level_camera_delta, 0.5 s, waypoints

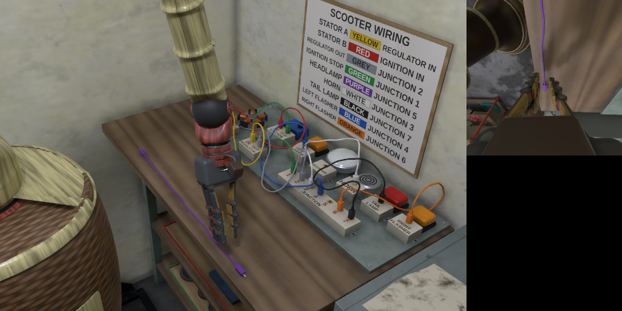R -14 740 790, 11 95 -30, 85 8 53, 21. Base. Camera 806, 0 56 83, 100 0 0

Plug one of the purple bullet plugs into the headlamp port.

R524537456498497500500 B500500500
